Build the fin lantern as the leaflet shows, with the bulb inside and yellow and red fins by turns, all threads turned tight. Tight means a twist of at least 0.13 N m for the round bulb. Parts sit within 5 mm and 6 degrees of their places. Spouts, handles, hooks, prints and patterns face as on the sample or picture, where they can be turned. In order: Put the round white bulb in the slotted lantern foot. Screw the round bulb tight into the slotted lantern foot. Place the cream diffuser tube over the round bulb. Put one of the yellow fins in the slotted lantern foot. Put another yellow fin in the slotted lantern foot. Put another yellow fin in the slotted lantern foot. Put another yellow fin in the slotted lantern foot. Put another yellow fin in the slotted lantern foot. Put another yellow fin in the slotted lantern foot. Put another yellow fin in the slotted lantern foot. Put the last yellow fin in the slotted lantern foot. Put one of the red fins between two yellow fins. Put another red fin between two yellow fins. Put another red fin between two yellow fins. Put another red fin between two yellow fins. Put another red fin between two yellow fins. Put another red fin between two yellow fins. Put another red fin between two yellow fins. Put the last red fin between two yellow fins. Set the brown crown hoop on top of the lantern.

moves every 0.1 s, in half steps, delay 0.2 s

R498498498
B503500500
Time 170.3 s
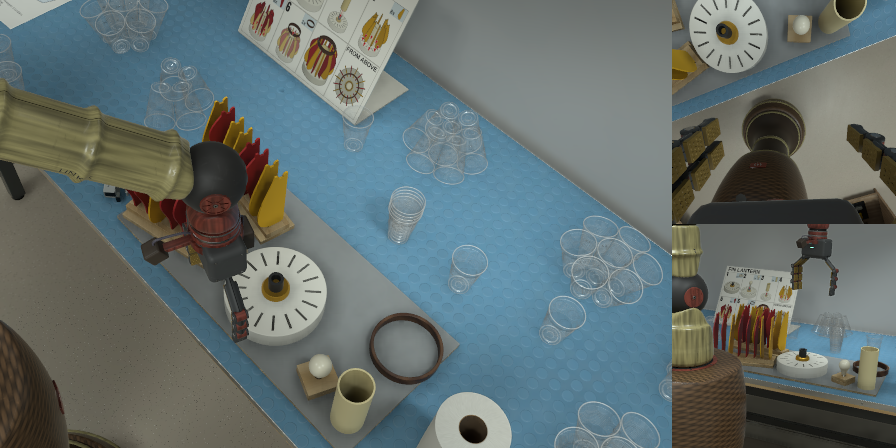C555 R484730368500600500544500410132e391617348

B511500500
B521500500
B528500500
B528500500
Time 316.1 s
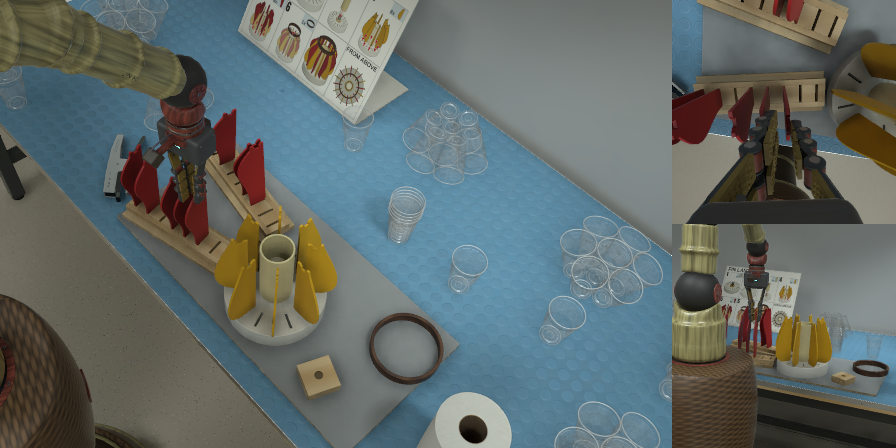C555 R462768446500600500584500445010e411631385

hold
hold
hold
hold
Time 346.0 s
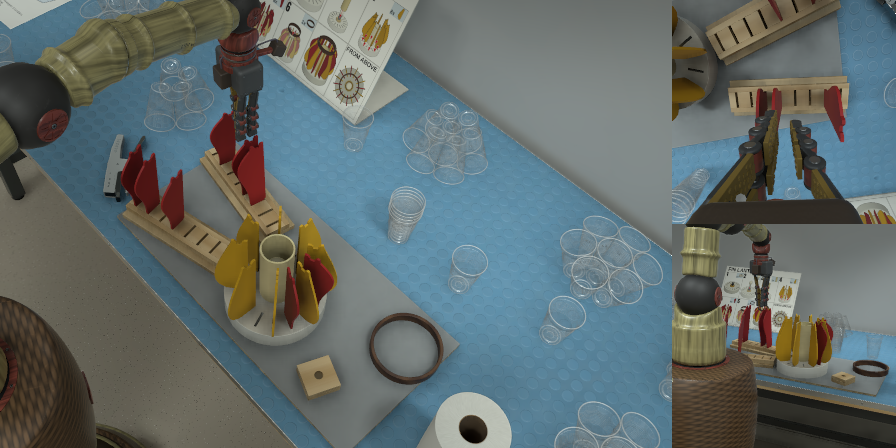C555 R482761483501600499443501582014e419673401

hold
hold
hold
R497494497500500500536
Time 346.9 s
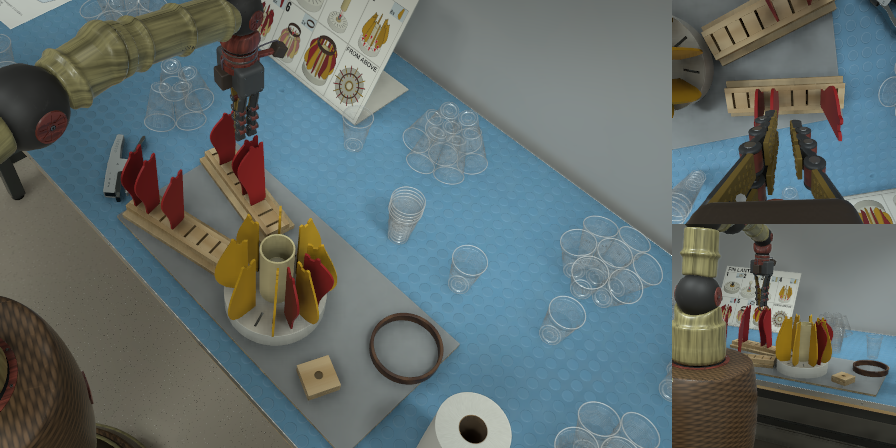C555 R482761483501600500443500582014e419673400

hold
hold
hold
hold
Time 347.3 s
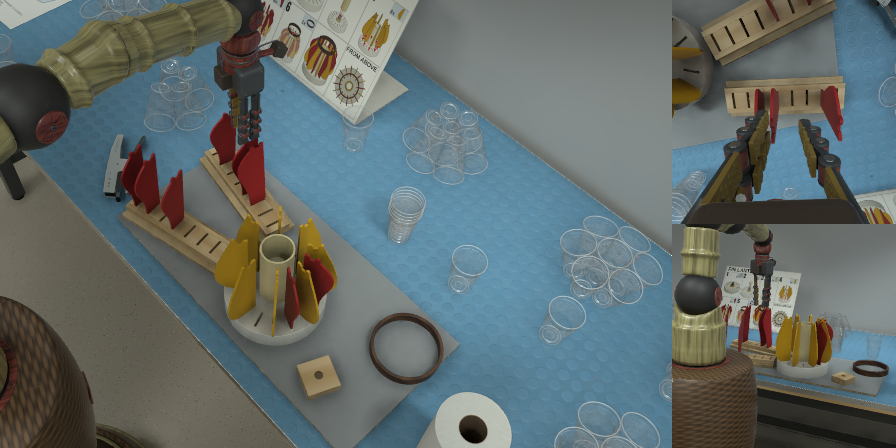C555 R482761483501600500443500582043e419673400

hold
hold
R499496496500500500464
hold
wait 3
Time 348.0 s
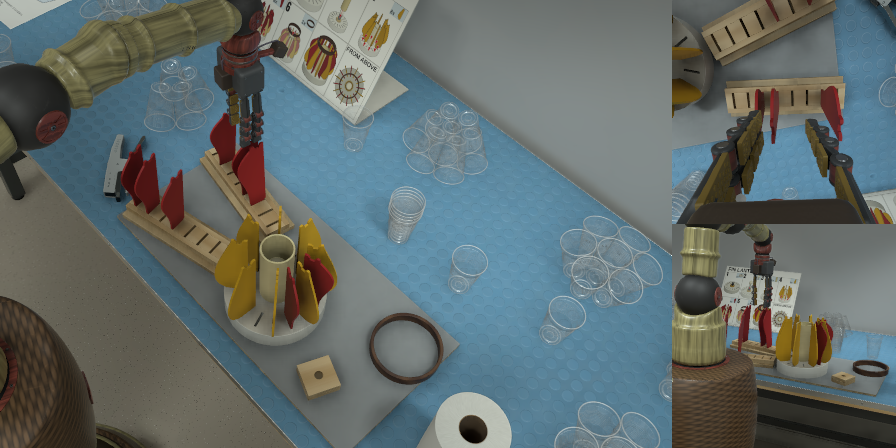C555 R482761483500600500443500582048e420673400

hold
hold
hold
hold
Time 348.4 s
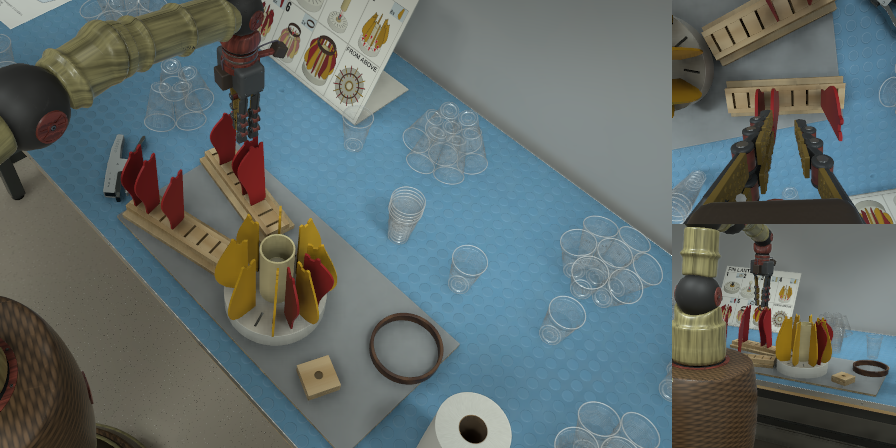C555 R482761483500600500443500582016e419673400

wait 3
R504494491
R509492484
R513490477
R513488475
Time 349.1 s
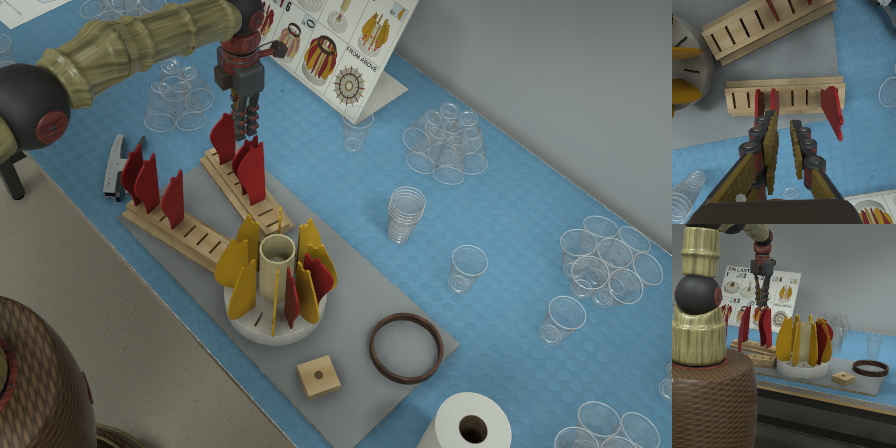C555 R483761483500600500443500582014e420673400

R511490477
R508490482
R506492488
hold
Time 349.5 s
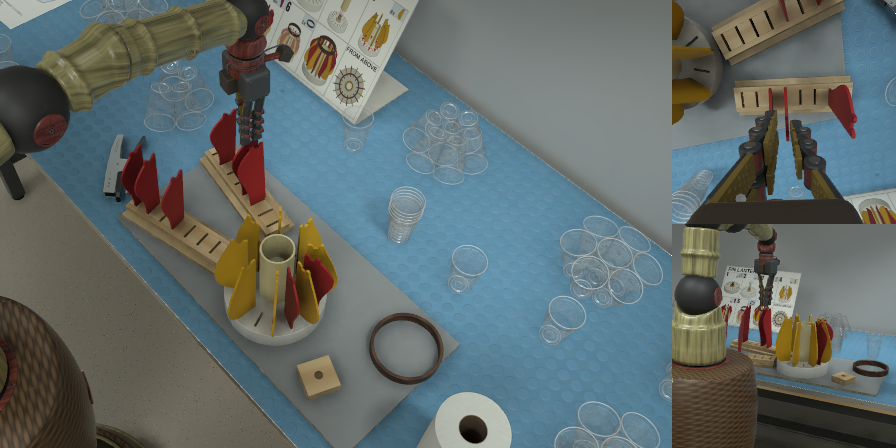C555 R486759479500600500443500582014e420671398

hold
hold
R496498499
R494500501
